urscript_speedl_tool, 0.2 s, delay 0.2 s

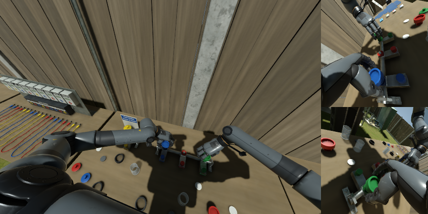R 284 670 273, 0 100 1, -98 0 -21, 58, tips 17 9 124, 27 84 125, 6 84 125, -16 84 121. L 30 672 351, 0 100 -2, -99 -1 -13, 58, tips 17 -9 124, 27 -84 124, 6 -84 124, -16 -84 121. Base. Camera 775, 0 68 73, 100 0 0

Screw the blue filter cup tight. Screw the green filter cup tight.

speedl(in_tool([-0.003, -0.001, -0.002, 0.01, 0.01, -1.98]), a=5) # right
rq_move(99) # right
set_thumb([0.000, 0.000, 0.000]) # right
set_index([0.000, 0.000, 0.000]) # right
set_middle([0.000, 0.000, 0.000]) # right
set_ring([0.000, 0.000, 0.000]) # right
speedl(in_tool([0.002, 0.001, 0.004, 0.03, 0.02, -1.95]), a=5) # left
rq_move(101) # left
set_thumb([0.000, 0.000, 0.000]) # left
set_index([0.000, 0.000, 0.000]) # left
set_middle([0.000, 0.000, 0.000]) # left
set_ring([0.000, 0.000, 0.000]) # left
set_base([0.000, 0.000, 0.00])
